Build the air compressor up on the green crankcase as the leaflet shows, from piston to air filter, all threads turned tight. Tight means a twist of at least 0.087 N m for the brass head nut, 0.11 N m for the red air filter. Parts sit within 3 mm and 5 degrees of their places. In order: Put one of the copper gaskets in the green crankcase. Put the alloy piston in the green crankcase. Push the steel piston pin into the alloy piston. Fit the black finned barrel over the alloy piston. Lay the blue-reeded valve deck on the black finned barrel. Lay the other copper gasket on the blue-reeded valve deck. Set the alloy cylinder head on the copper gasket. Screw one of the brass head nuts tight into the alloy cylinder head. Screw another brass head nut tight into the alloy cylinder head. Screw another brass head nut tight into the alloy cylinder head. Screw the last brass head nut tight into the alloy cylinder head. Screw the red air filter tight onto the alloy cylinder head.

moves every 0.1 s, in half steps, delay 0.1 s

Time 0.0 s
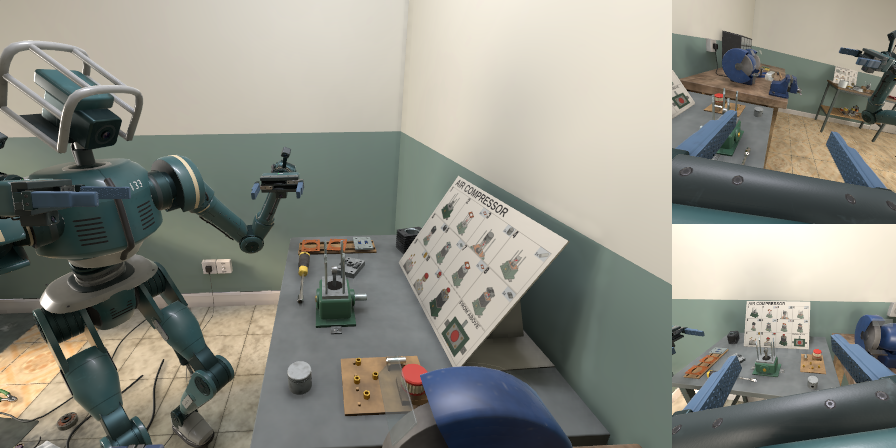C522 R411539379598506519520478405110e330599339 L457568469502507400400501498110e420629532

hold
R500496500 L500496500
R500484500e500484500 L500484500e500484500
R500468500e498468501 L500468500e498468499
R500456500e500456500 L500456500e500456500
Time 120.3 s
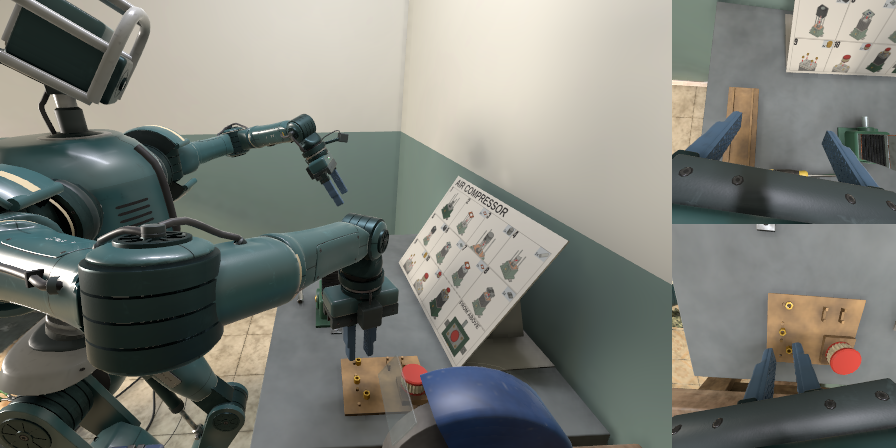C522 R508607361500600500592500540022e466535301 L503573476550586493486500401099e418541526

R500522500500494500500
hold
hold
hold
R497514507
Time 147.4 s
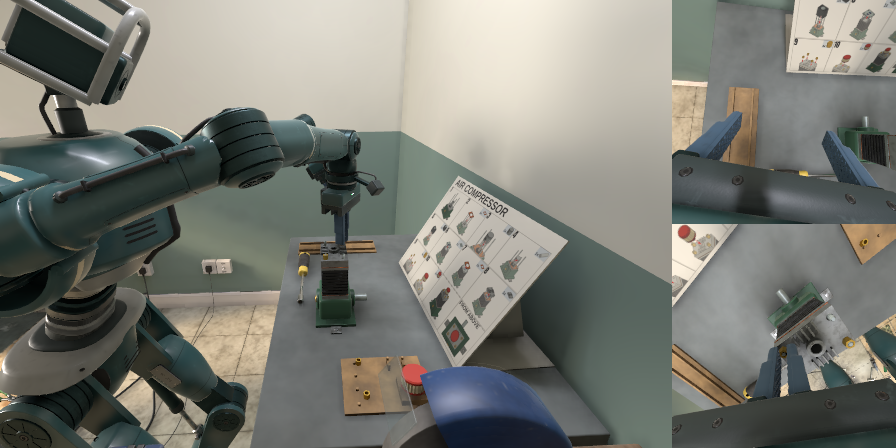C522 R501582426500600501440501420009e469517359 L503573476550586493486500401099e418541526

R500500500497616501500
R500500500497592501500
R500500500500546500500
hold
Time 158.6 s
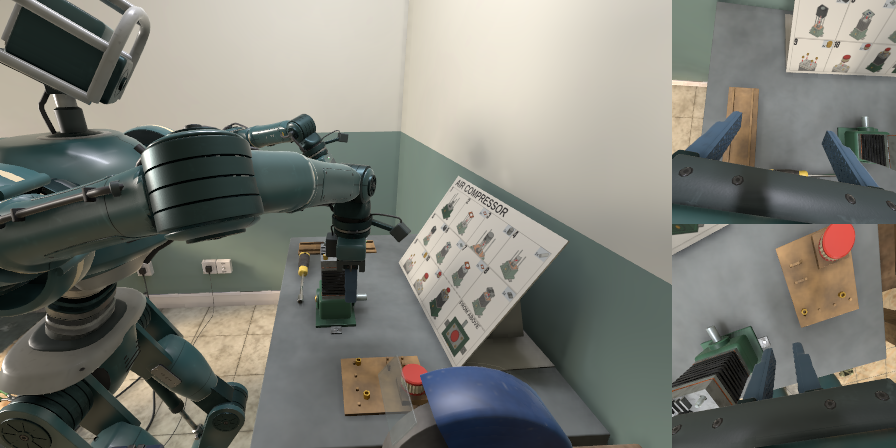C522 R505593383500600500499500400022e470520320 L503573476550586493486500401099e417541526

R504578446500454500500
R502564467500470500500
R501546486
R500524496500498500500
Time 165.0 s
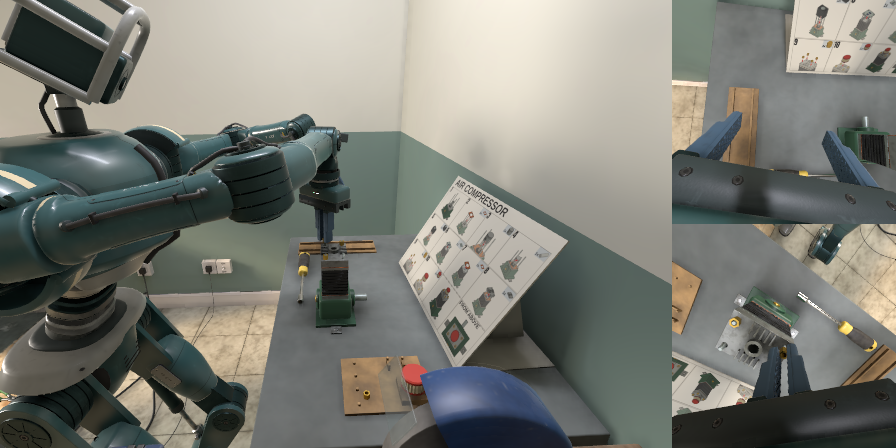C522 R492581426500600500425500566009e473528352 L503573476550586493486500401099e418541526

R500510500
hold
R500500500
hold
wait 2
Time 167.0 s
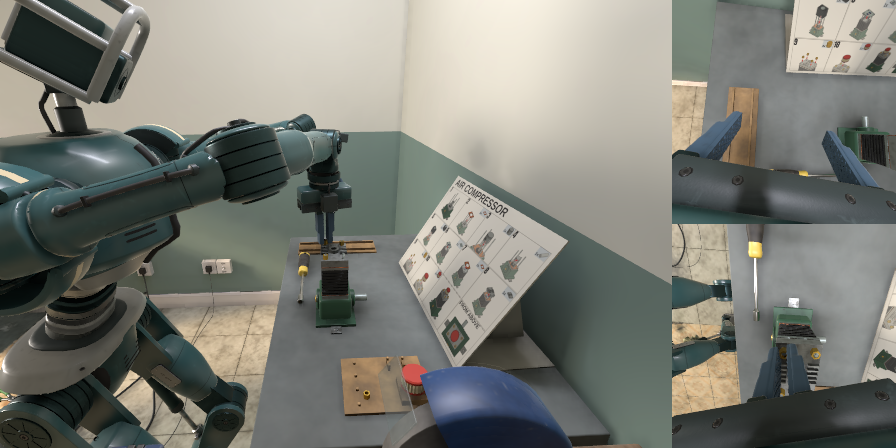C522 R492582426500600500597500523009e472522353 L503573476550586493486500401099e418540526

R500500500498618499500
R500500500500618500500e491478505
R501500498500616500500
R501500498499618502500
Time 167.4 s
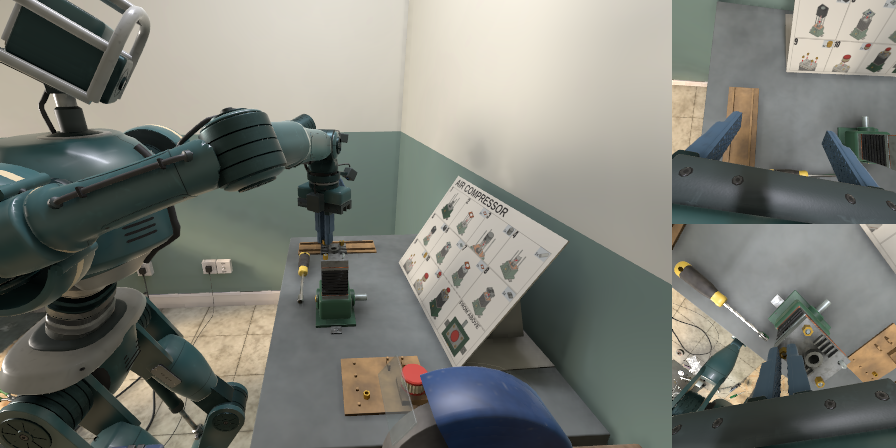C522 R492582426500600500580500440009e470518354 L503573476550586493486500401099e417541526

R500498500499618502500
R500498500498618499500
R500498500498620499500
R501498498500618500500e486470509
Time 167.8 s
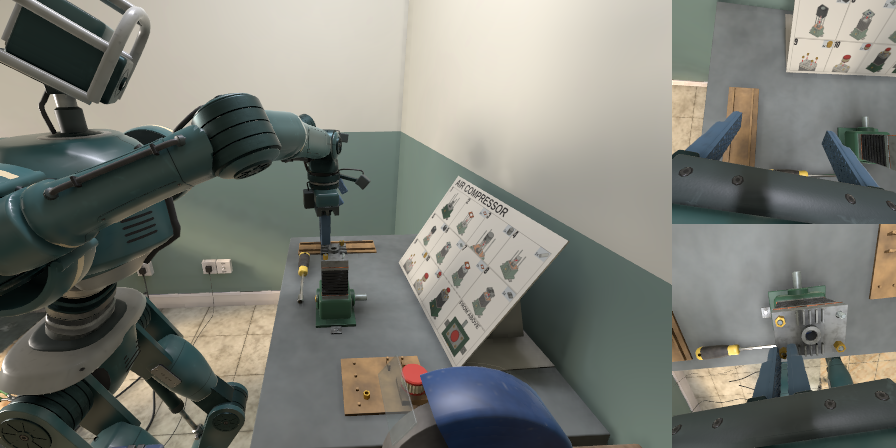C522 R492582426500600500506500400009e469514355 L503573476550586493486500401099e418541526

R501498498500618500500
R501498498498618499500
R501498498497618501500
R500498500500610500500
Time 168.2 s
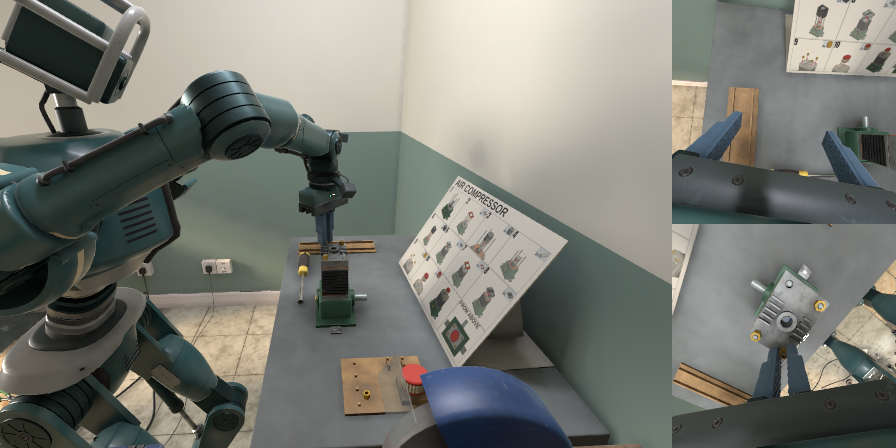C522 R492582426500600500420500439009e465507358 L503573476550586493486500401099e418541526

R500498500500570500500
R501498498500526500500
hold
R501498498498500499500
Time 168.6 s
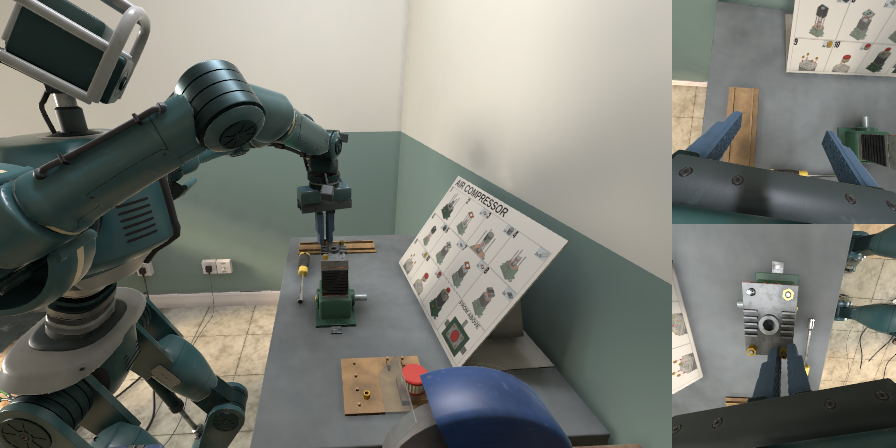C522 R492582426500600501406500467009e464506359 L503573476550586493486500401099e418541526

hold
hold
R500500500
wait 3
R500500500500500500508
hold
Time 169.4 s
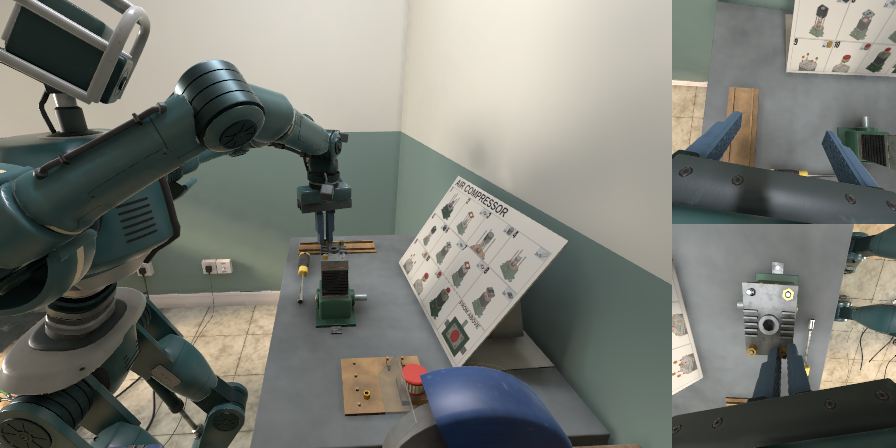C522 R492582426500600500406500467009e464506359 L503573476550586493486500401099e418541526

hold
hold
R500500500500496500500
R500498500500462500500
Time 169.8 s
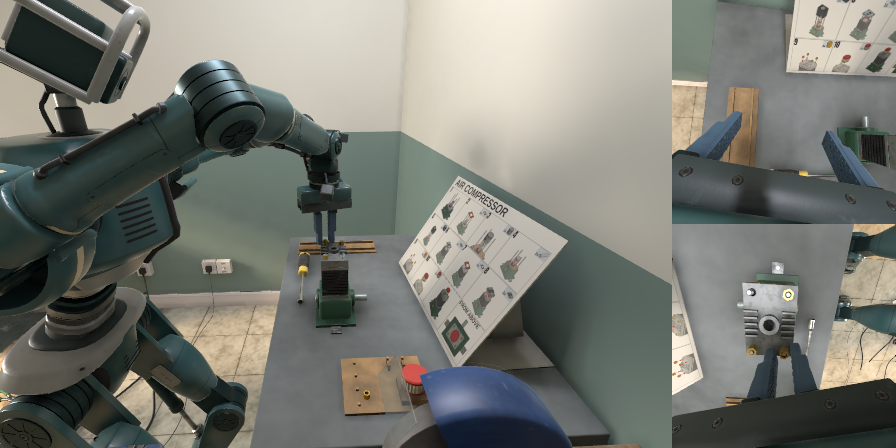C522 R492582426500600500406500467017e464506359 L503573476550586493486500401099e418541526

R498496499500416500500
R500496500500388500500
R500498500500382500500
R500500500502382501500
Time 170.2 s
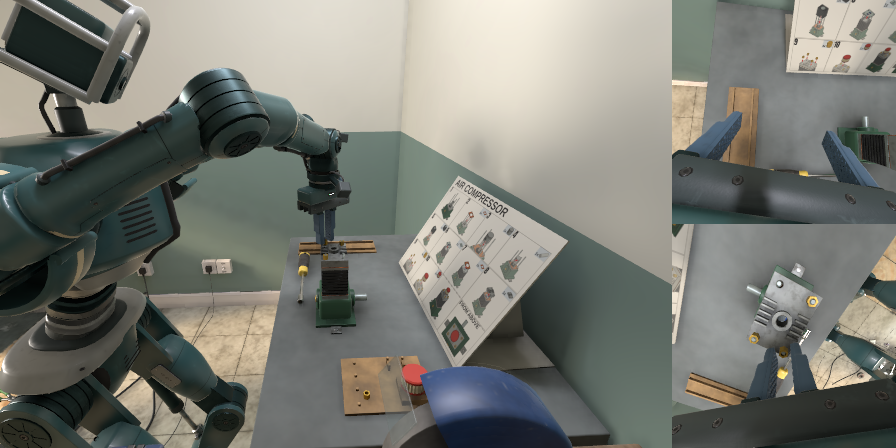C522 R492581426500600500443500418017e466510357 L503573476550586493486500401099e417541526

R500500500502382501500
R500502500500384500500
R500500500501382498500
R500500500501382498500
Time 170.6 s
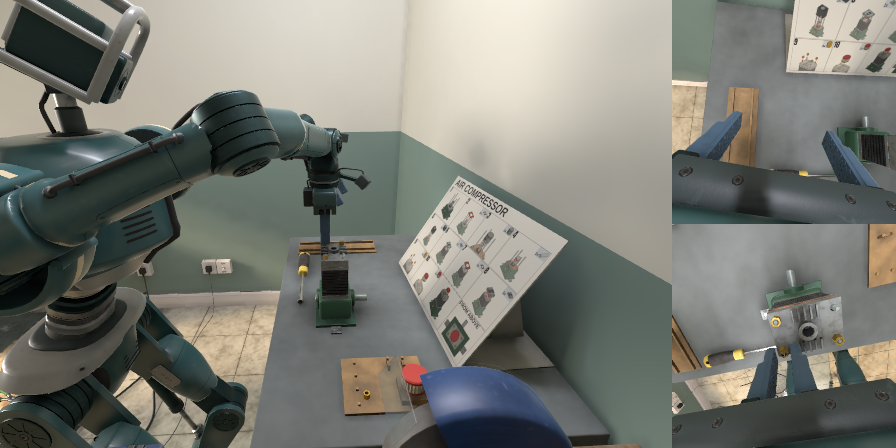C522 R491582426500600500526500403017e469515354 L503573476550586493486500401099e417541526

R501500498500382500500
R500500500500382500500e505514498
R500500500500382500500
R499500502500382500500
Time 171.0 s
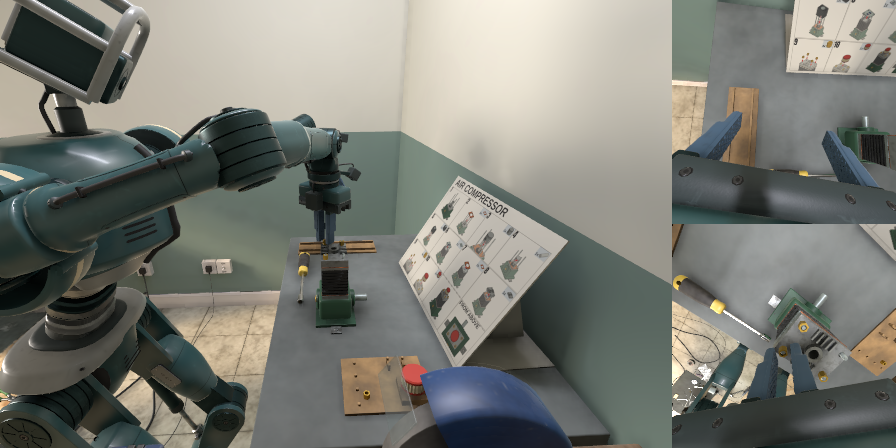C522 R492582425500600500585500448017e470518354 L503573476550586493486500401099e417541526

R500502500502382501500
R500502500502380501500
R500500500500382500500
R500500500501382498500
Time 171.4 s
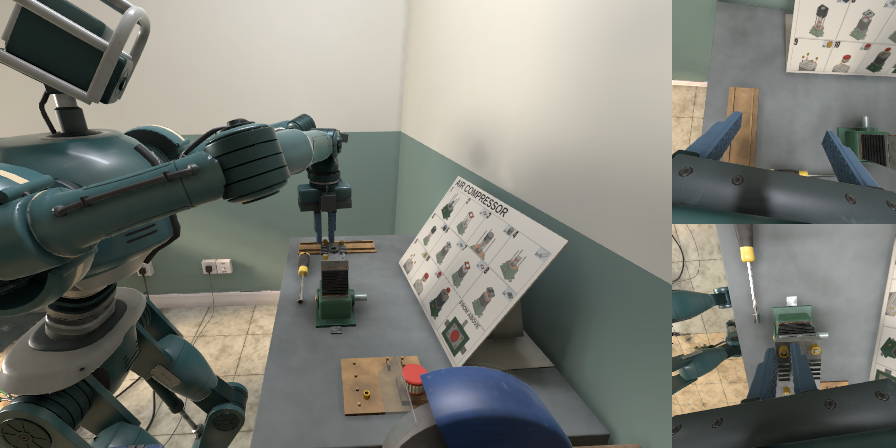C522 R492582426500600500595500532017e472522353 L503573476550586493486500401099e418541526

R500500500500382500500
R501500498500382500500
R500500500500382500500e501504498
R500500500500382500500
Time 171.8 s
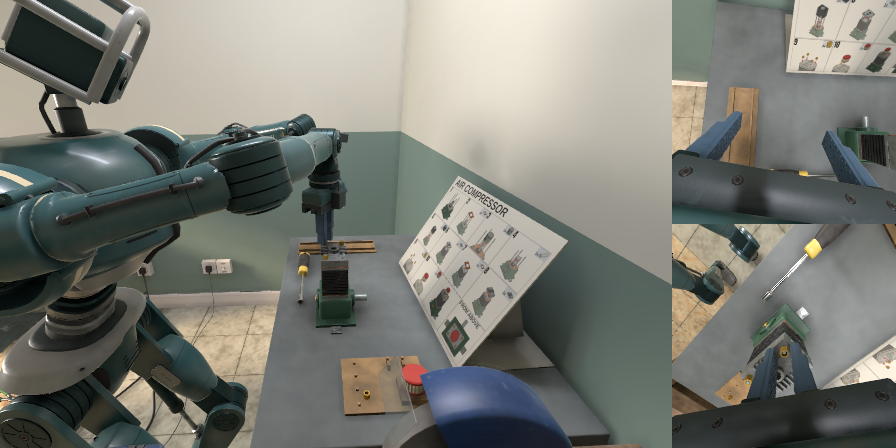C522 R492581425500600500536500593017e473525352 L503573476550586493486500401099e418541526

R499500502500382500500
R500502500500382500500
R500502500500386500489
R500502500500422500500
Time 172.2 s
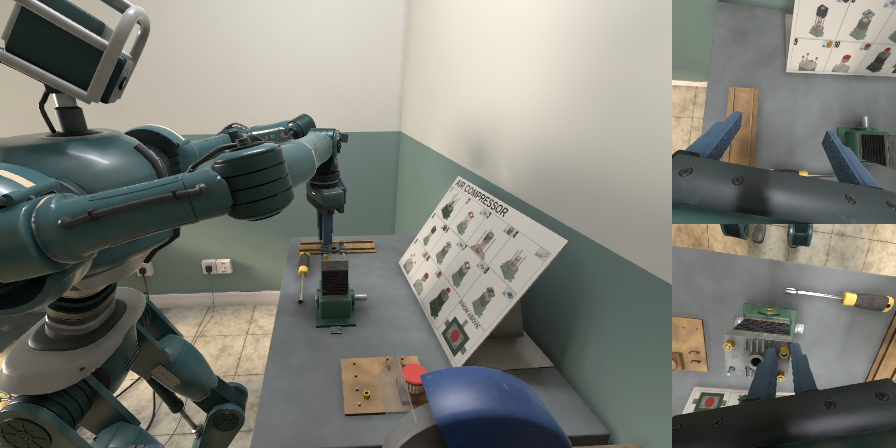C522 R492582426500600500452500588017e473527352 L503573476550586493486500401099e418540526

R500500500500468500500
hold
R500500500500502500500
R500500500500540500500
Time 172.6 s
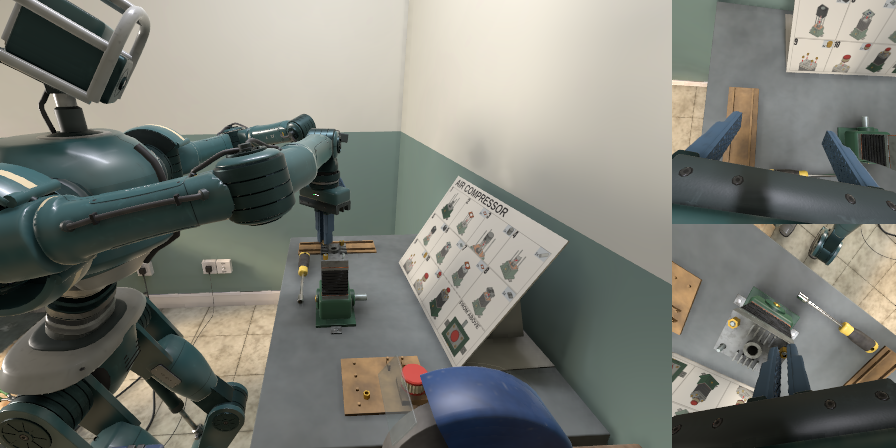C522 R492582426500600500425500566009e473528352 L503573476550586493486500401099e417541526

R500500500500586500500
R500500500500612500500
R500500500500616500500
R501500498500618500500
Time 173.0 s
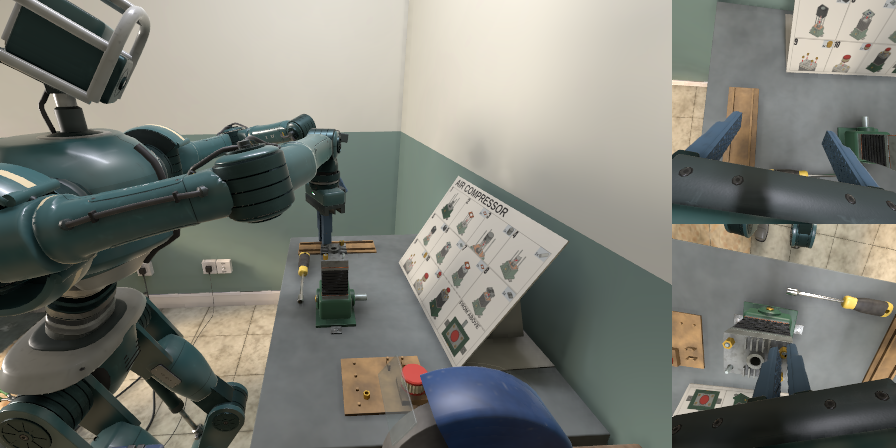C522 R491582426500600500477500597009e473527352 L503573476550586493486500401099e417540526

R501500498500620500500e496482499
R501500498500618500500
R501500498499618502500
R501500498499618502500
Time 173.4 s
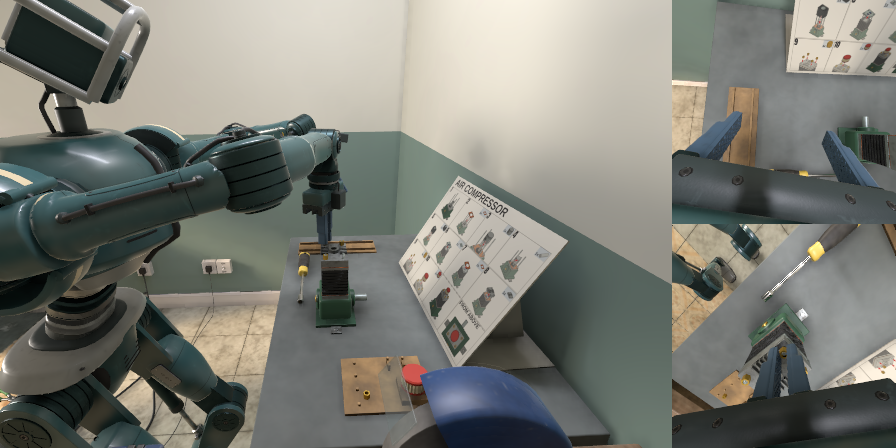C522 R491582426500600500551500586009e473524352 L503573476550586493486500401099e417540526

R501500498498618499500
R501500498498618499500
R501500498498618499500e492478503
R501500498499618502500
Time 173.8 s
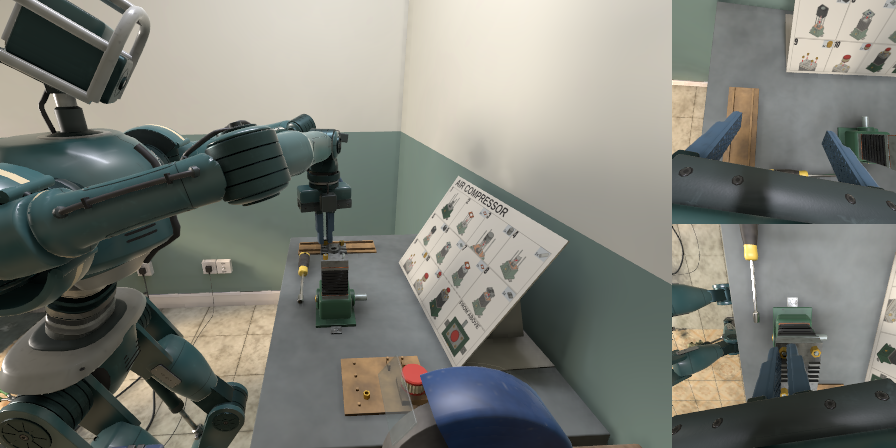C522 R492582426500600501600500505009e471521353 L503573476550586493486500401099e417541526

R501500498499618502500
R501500498497618501500
R499500497498616499500
R499500497498618499500
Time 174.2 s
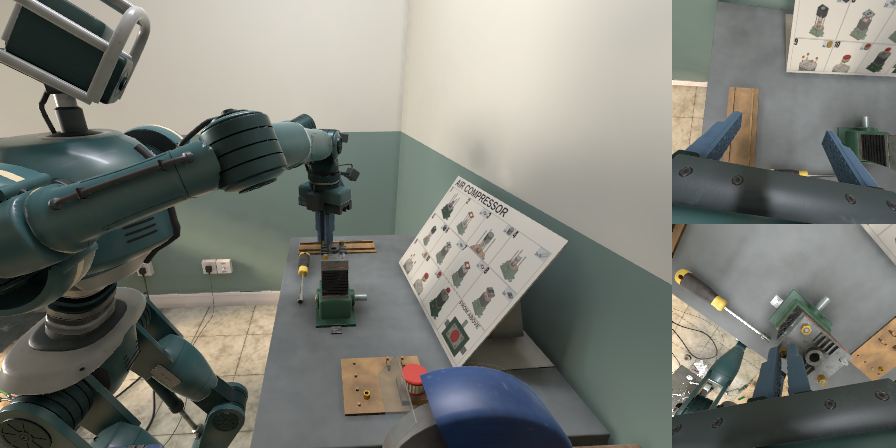C522 R492582426500600500576501435009e470518354 L503573476550586493486500401099e418541526

R499500497497620501500e488474508
R498500499499620502500
R498500499500618500500
R498500499497618501500
